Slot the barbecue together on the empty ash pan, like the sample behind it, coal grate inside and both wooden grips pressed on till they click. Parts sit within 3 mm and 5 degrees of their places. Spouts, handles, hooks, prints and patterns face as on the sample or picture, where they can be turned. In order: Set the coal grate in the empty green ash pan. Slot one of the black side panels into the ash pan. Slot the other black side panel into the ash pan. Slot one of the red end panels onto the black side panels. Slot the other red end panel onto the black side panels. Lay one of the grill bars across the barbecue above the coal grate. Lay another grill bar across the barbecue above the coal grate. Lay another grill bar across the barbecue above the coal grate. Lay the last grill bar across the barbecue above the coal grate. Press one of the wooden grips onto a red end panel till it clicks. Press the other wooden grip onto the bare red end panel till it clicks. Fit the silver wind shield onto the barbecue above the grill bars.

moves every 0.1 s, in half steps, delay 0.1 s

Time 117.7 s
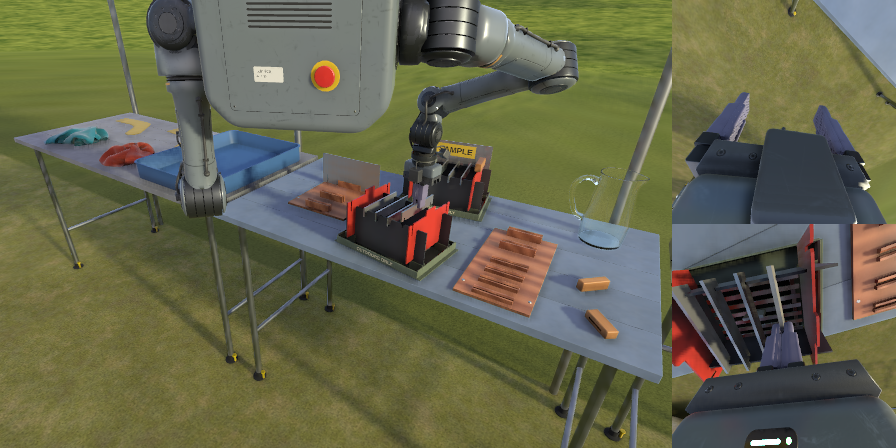C528 R558633526500600500575500434004e616531493 L393637546500600500599500484094e424594462

R500516500500502500500
R499514502
R500512500
R500512500
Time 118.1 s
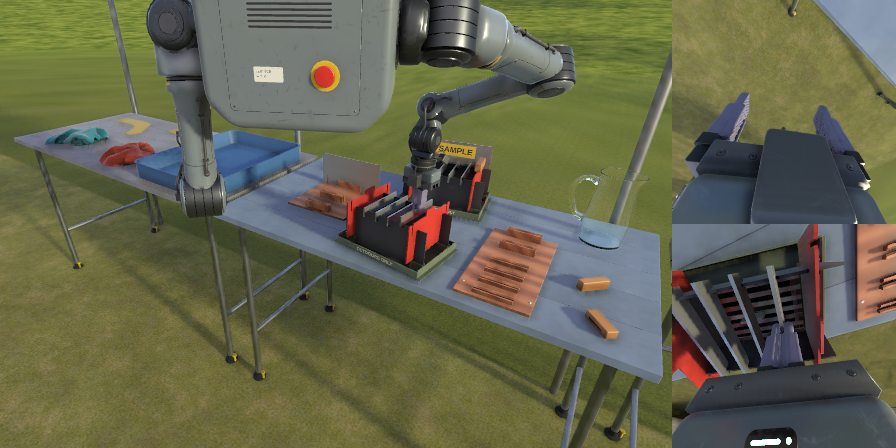C528 R558636526500600500574500433004e615533494 L393637546500600500599500484094e424594462

R500514500
R500514500
R500512500
hold
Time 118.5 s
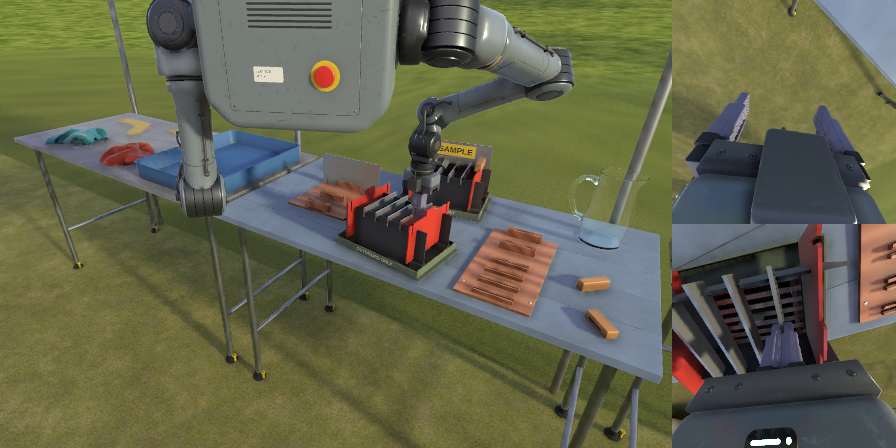C528 R558639526500600500574500433004e614534494 L394637546500600500599500484094e424594462

R500502500
hold
hold
R500502500497500501512
hold
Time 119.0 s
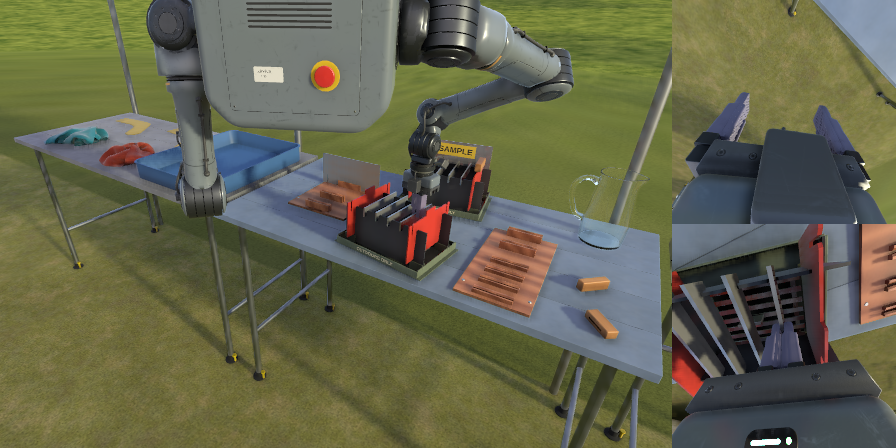C528 R558639526500600500574500433004e614535494 L394637546500600500599500484094e424594462

hold
hold
hold
R500500500500500500500
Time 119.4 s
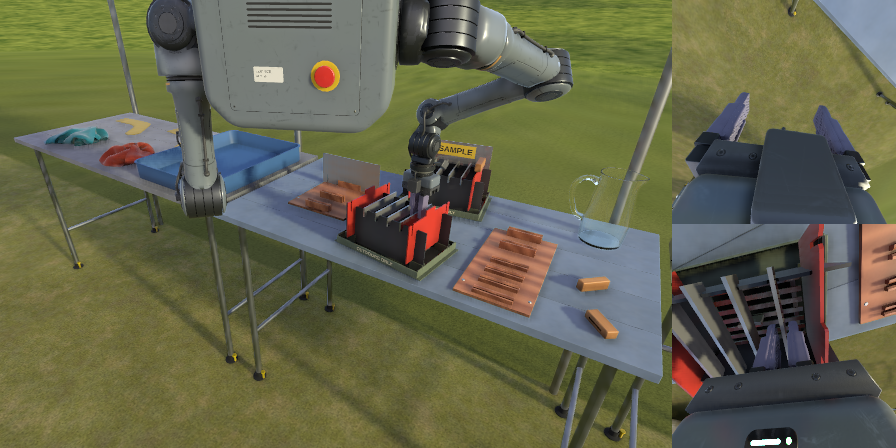C528 R558639526500600499574499433016e614535494 L393637546500600500599500484094e424594462

R500490500
R500472500
R502448501500500500534
R505424498
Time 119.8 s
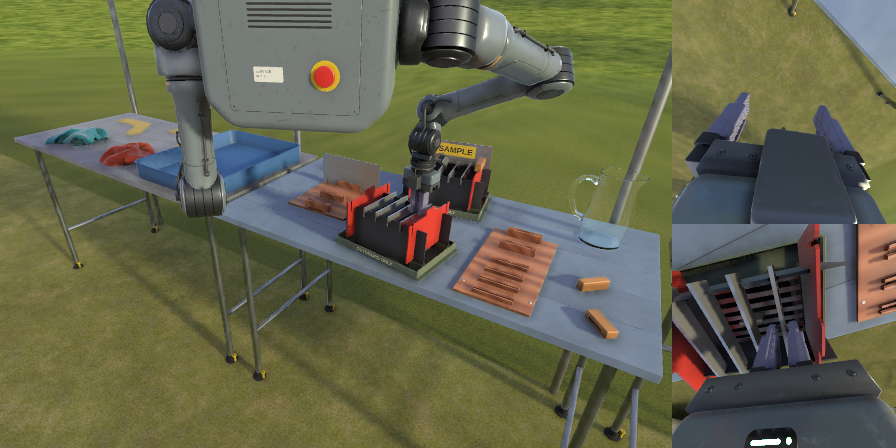C528 R558633526500600500574500433030e616532493 L393637546500600500599500484094e424594462

R530430488500504500500
R567464474500512500500e540464438
R591492462497516501500e544470416
R599500458500518500500e541476402
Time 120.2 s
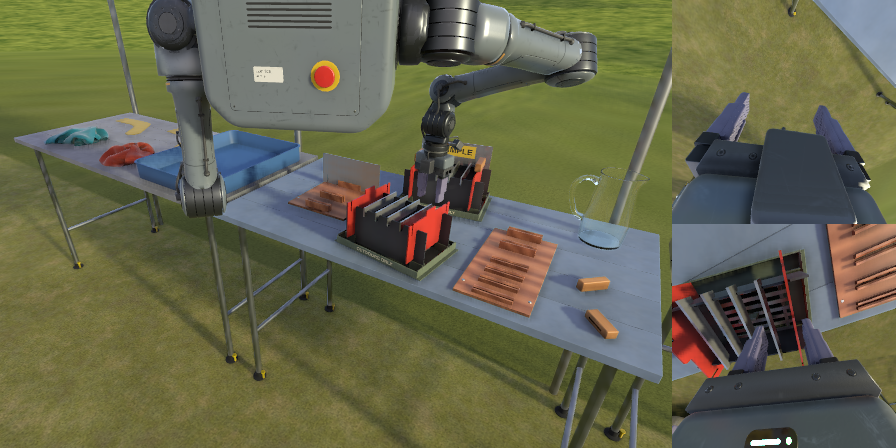C528 R571623521500600499569499428050e624524481 L394637546500600500599500484094e424594462

R601502459500518500500e535474402
R601502459500516500500
R601500459500516500500
R600500461500518500500
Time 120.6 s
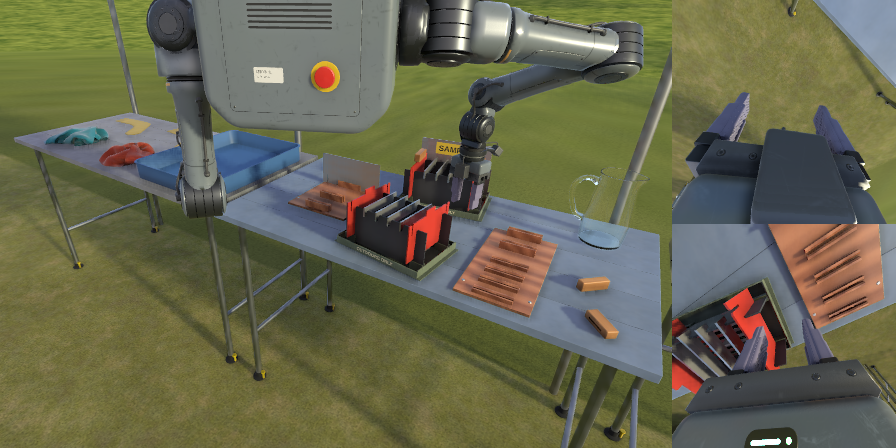C528 R596623511500600499558500418050e630519460 L393637546500600500599500484094e424594462

R600500461500518500500
R601500459500518500500
R601500459500516500500
R601500459501516498500
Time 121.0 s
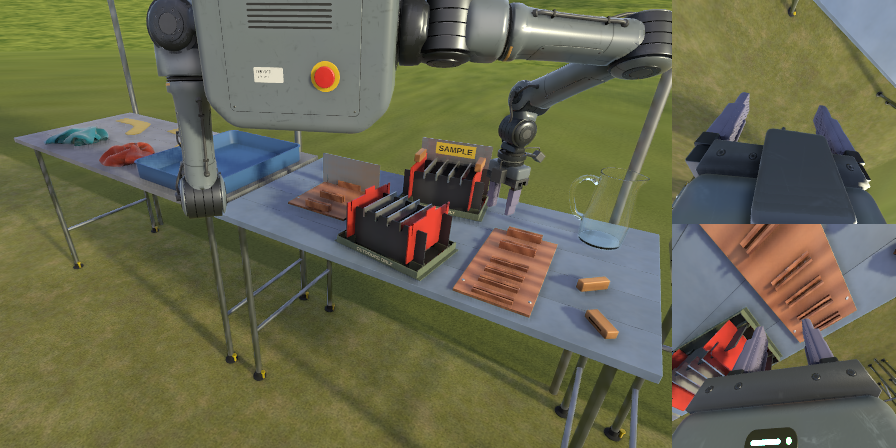C528 R615624503499600499548500412050e631514444 L393637546500600500599500484094e424594462

R600500461501518498500
R600500461500518500500
R600500461500518500500
R599500458498516499500
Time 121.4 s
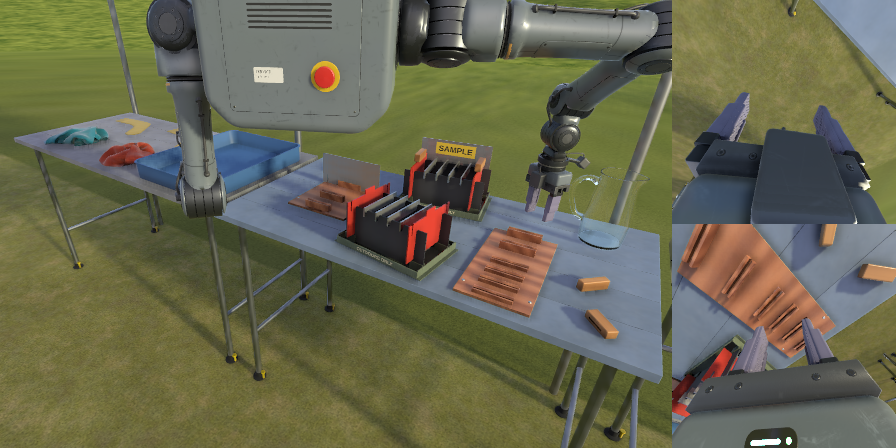C528 R637624495499600500535500406050e630511436 L394637546500600500599500484094e424594462

R601500459500518500500
R600502463501518498500
R596514461501518498500
R588534465500518500500
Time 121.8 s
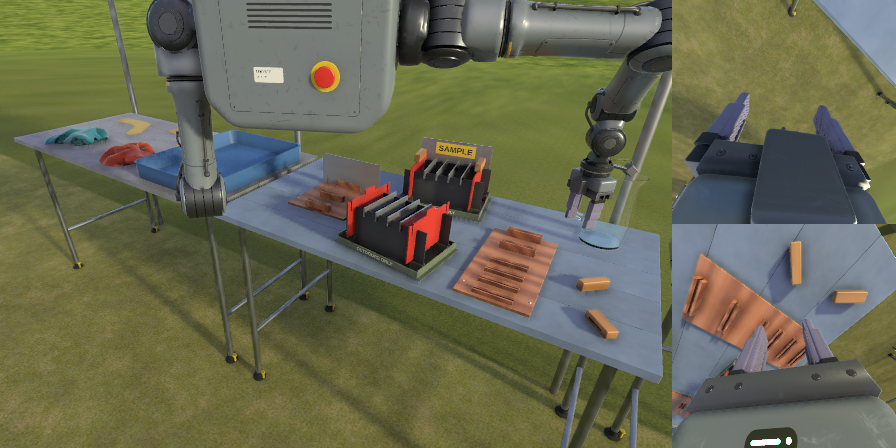C528 R662626485499600500521500402050e630510435 L394637546500600500599500484094e424594462

R571560471500514500500
R543586482
R521600491
R505602498e497552565
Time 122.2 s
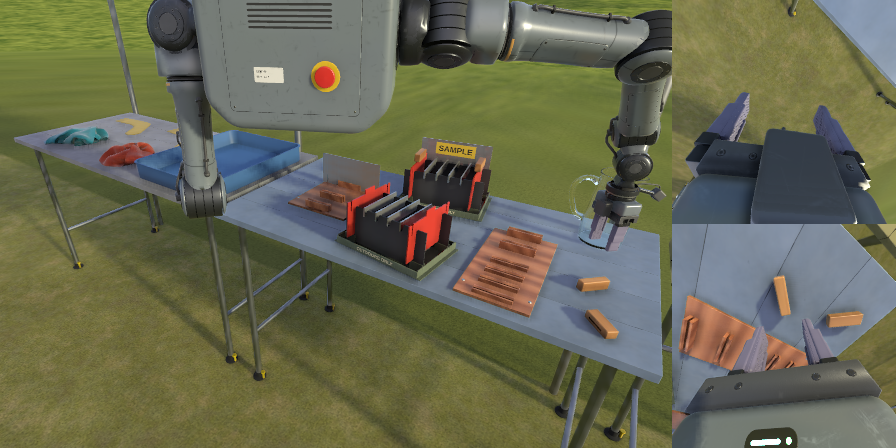C528 R670642482499600500516500401050e631519446 L393637546500600500599500484094e424594462

R500588500e493546559
R499562502e492538540
R498538499
R498516499
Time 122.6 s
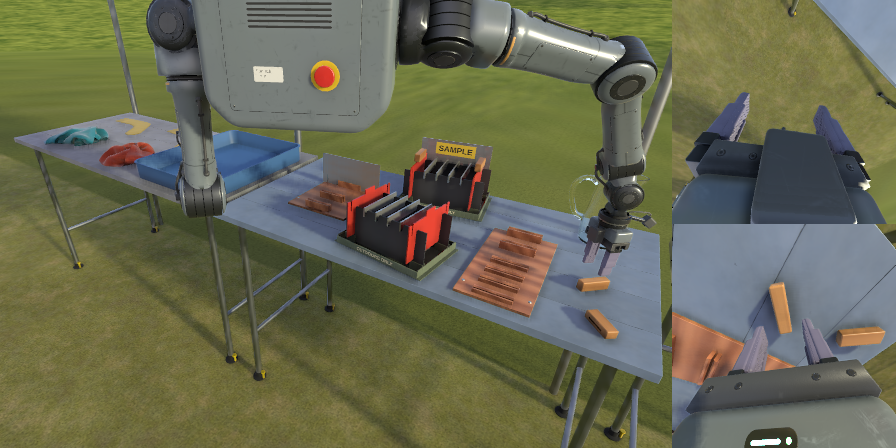C528 R670656481499600500516500401050e629527456 L393637546500600500599500484094e424594462

hold
hold
hold
R509512504499500497500
R518528504
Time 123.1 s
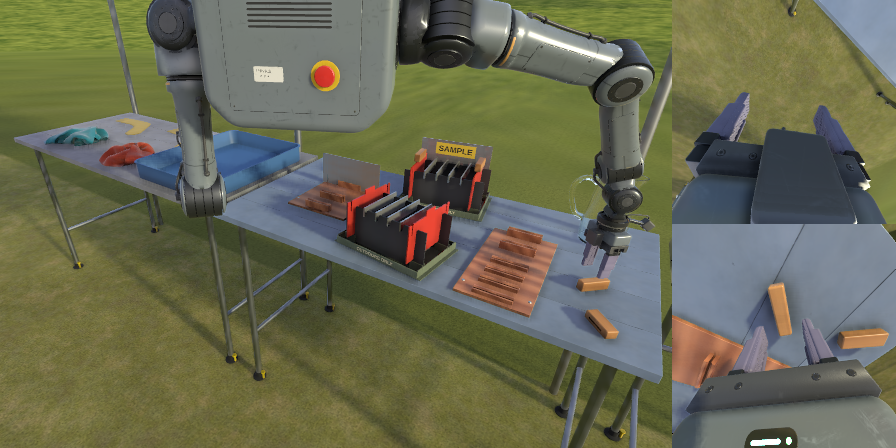C528 R671657482500600500516500401050e629529457 L393637546500600500599500484094e424594462

R515542506
R508548501500500500460
R502542501500500500460
R500532500501500498460
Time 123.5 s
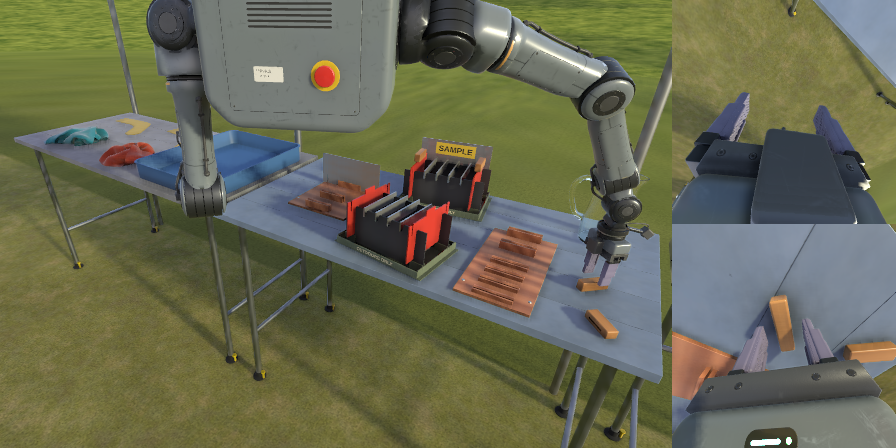C528 R673666482500600499516499401050e624540463 L393637546500600500599500484094e424594462

R502516501501500498460
R500504500500500500469
hold
R500500500
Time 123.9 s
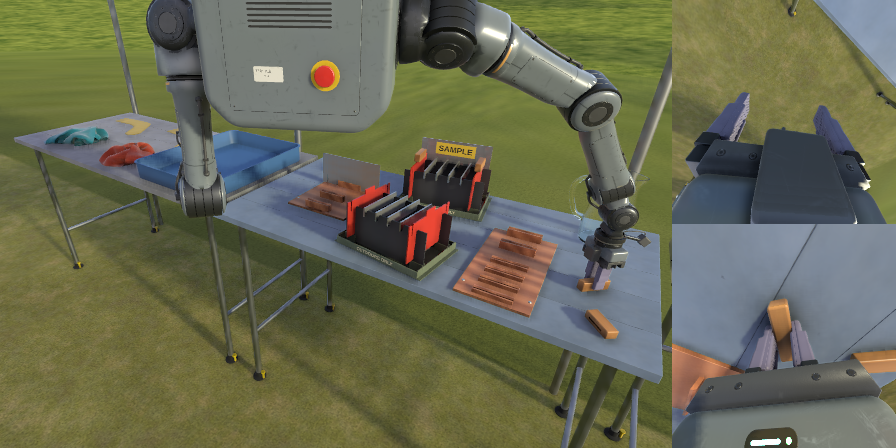C528 R673669482501600499516499401022e623542464 L393637546500600500599500484094e424594462

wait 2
R497484503
R486466508
R466454517500496500500
R439448531500490500500
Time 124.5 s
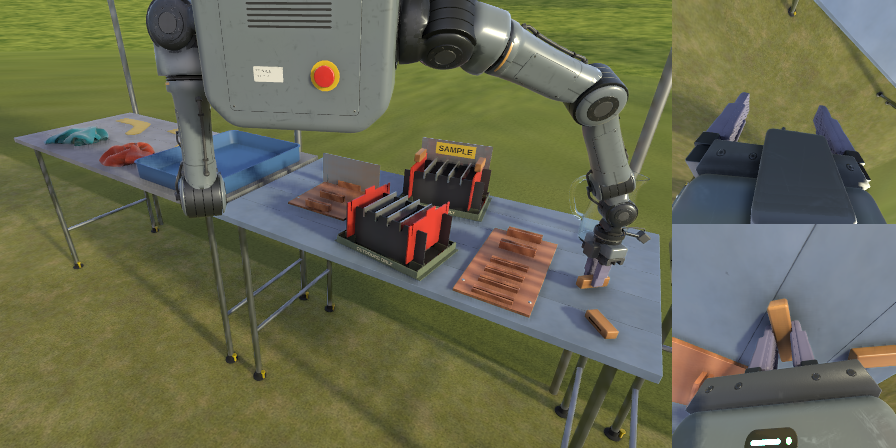C528 R671664483501600499517499401022e627533460 L394637546500600500599500484094e424594462

R424446538500488500500
R419444540499488502500
R417444539499488502500
R417444539499490502500
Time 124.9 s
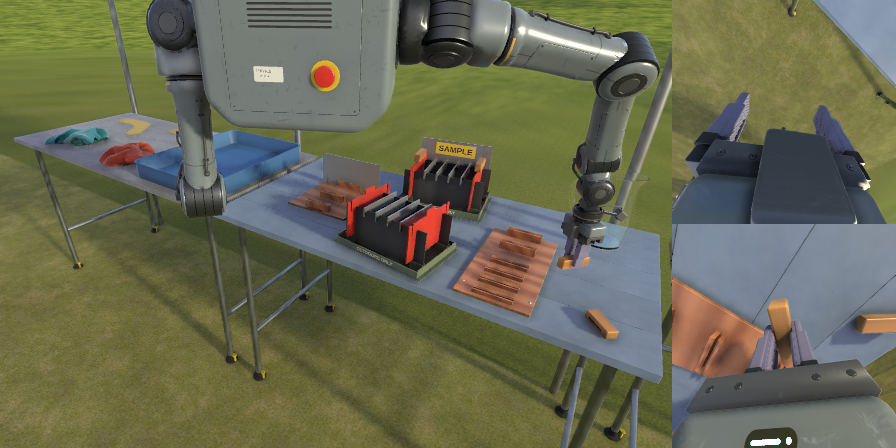C528 R655652491501600500526499403022e630521452 L394637546500600500599500484094e424594462

R416446537499490502500
R415448534499488502500
R411450531500488500500
R408454528500488500500
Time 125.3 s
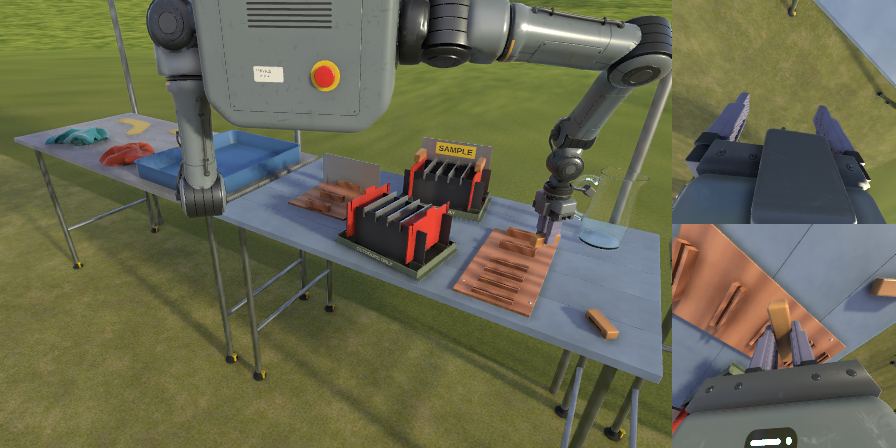C528 R636640499501600500534499406022e631517447 L394637546500600500599500484094e424594462

R406458522499488502500
R404458522499490502500
R403460519499490502500
R403462519499488502500
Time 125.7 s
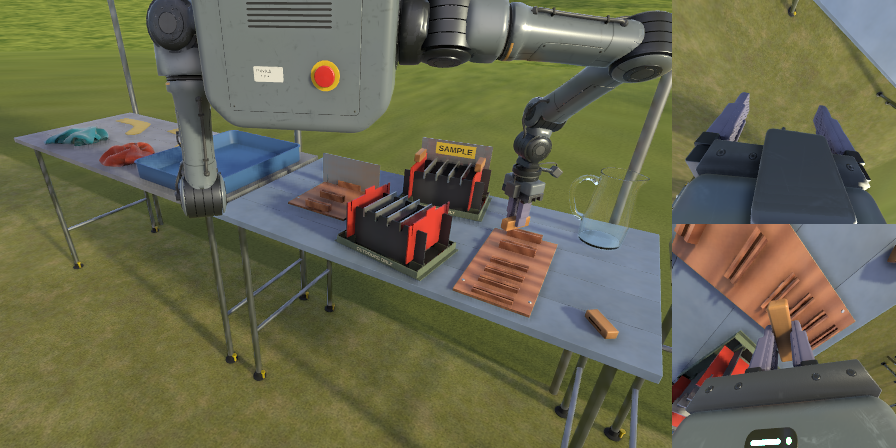C528 R612629504501600500543499410022e631516448 L394637546500600500599500484094e424594462

R403466525500488500500e501504543
R404470534500488500500
R408478545500488500500
R410486552499488502500
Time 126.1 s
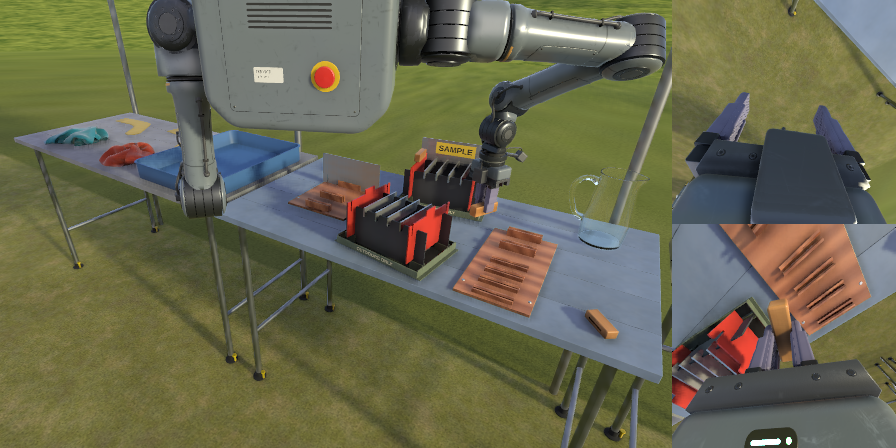C528 R591623512501600500551499414022e630518461 L394637546500600500599500484094e424594462

R415492562499488502500
R418496570500488500500
R419500572500488500500
R420502570500488500500e452512604
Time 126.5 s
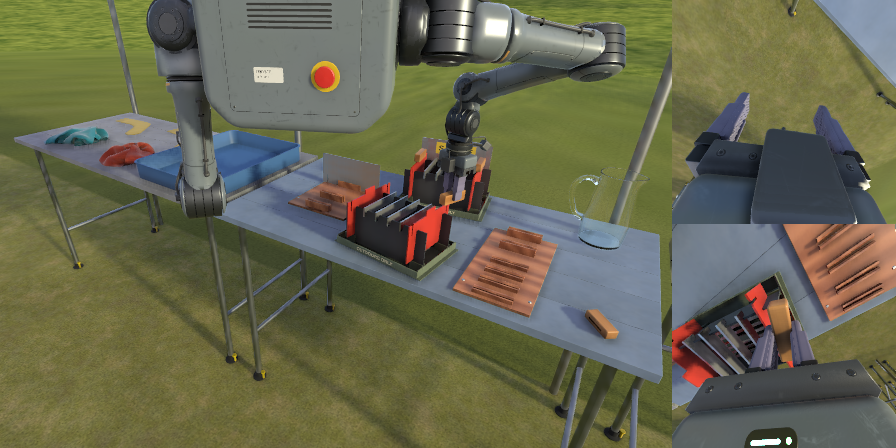C528 R575622524501600500558499418022e623523483 L394637546500600500599500484094e424594462

R417500567500490500500
R416500565500490500500
R412502559500488500500
R407500555500488500500e430500585
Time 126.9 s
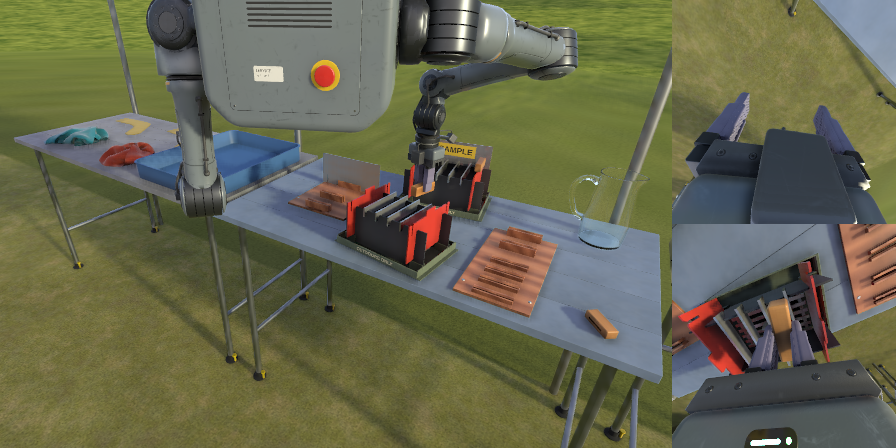C528 R557622538501600500564499423022e610525503 L393637546500600500599500484094e424594461

R406500550502488501500e421486584
R407500548502488501500
R410500545500490500500
R416502541500490500500
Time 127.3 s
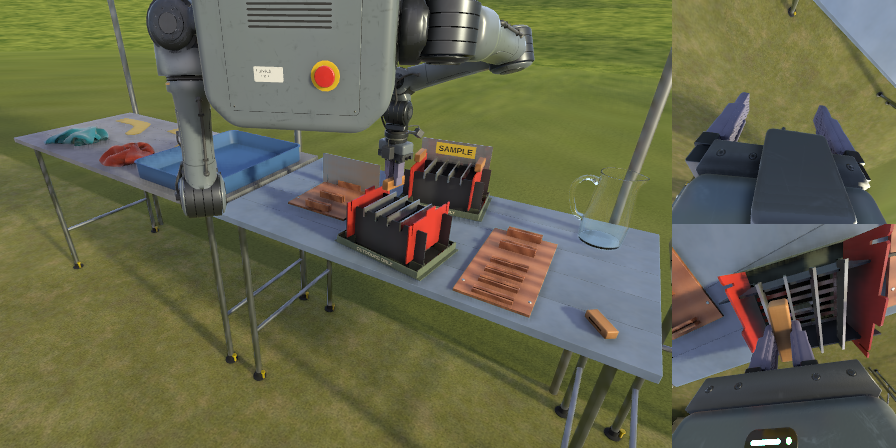C528 R534622550501600500572499430022e593525519 L394637546500600500599500484094e424594461

R439508531
R466514517500496500500
R486510508
hold
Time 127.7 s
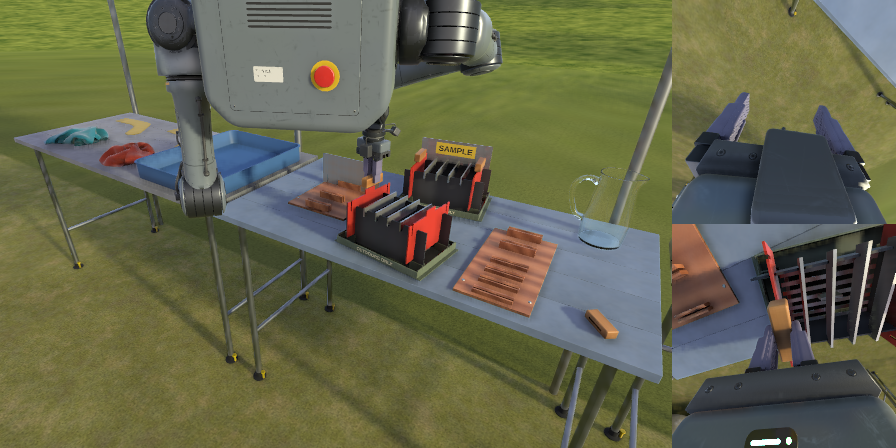C528 R524624555501600500574499433022e583527524 L393637546500600500599500484094e424594462

R500500500
hold
hold
R499504497
R499508497
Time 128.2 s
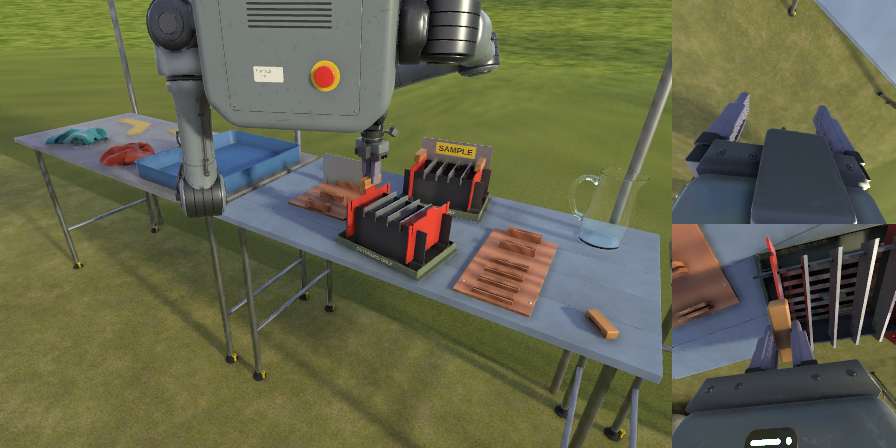C528 R524624555501600500574499433022e583527524 L393637546500600500599500484094e424594462

R499510497499500502500
R499510497
R500512500
R500512500
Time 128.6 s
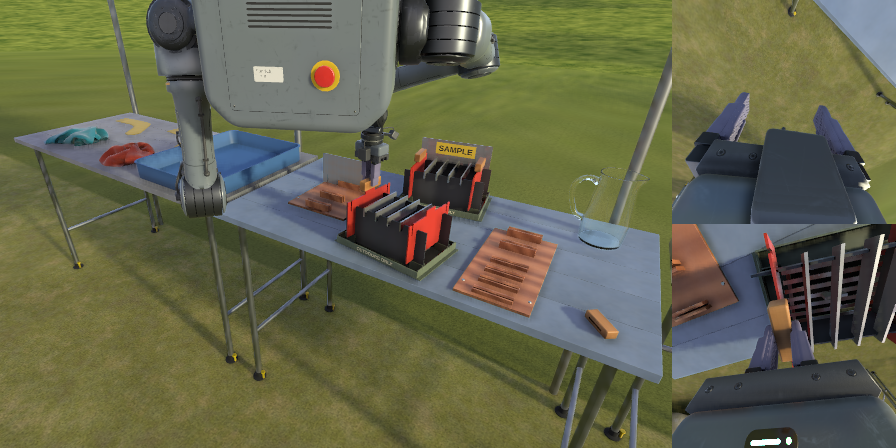C528 R524626554500600500574500433022e583528524 L394637546500600500599500484094e424594462

R500512500
R500512500
R500510500
R500510500
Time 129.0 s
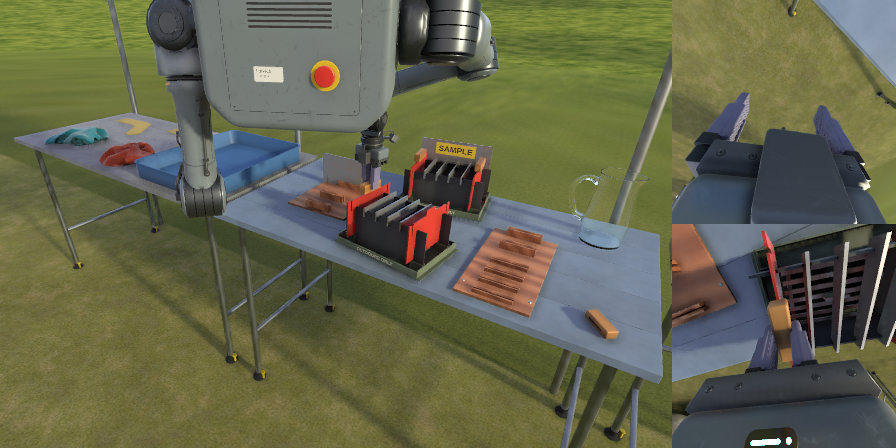C528 R524629554500600500574500433022e583530524 L393637546500600500599500484094e424594462

R500510500
R500514500
R499516497
hold
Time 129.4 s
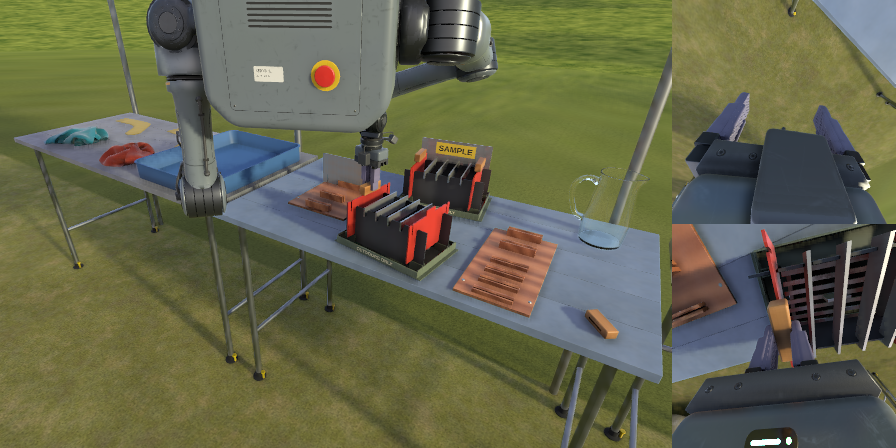C528 R524630555500600500574499433022e582530524 L394637546500600500599500484094e424594462

R501514498
hold
hold
R501510498501500503500
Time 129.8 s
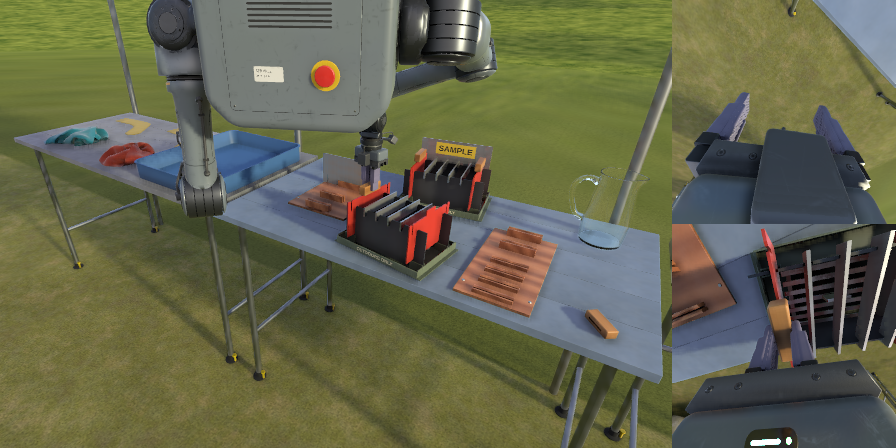C528 R524630555501600500574499433022e582530524 L394637546500600500599500484094e424594462

R500502500501500503512
R498500499
hold
hold
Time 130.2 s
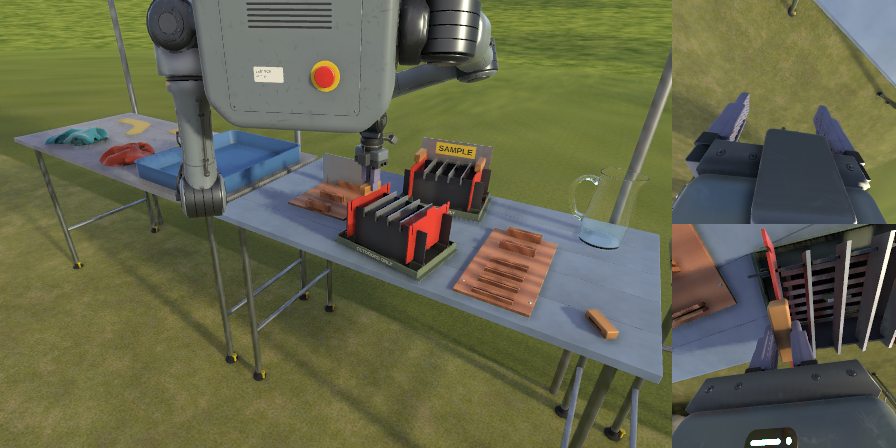C528 R524630554500600500574500433029e583530524 L394637546500600500599500484094e424594462

hold
R500486500
R500470500500500500540
R518460487500502500540e526472493
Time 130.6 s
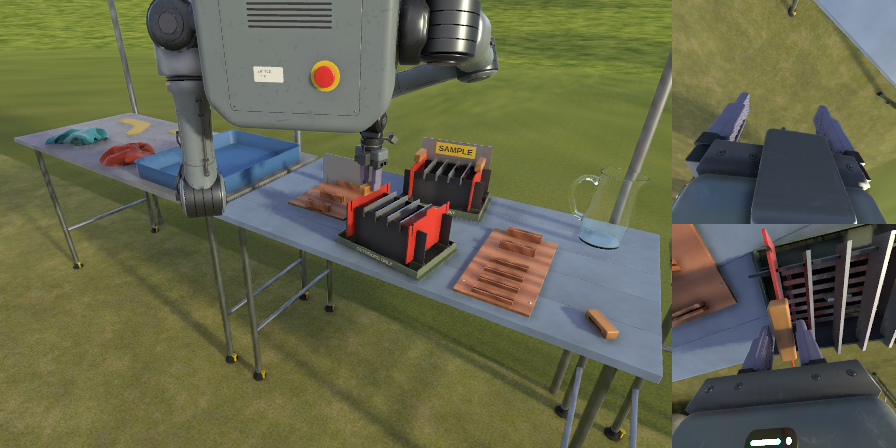C528 R524628554500600500574500433041e583528524 L393637546500600500599500484094e424594462

R543460465497506501540e553470477
R565470447497510503531
R577484437497512503500
R581490432497512503500
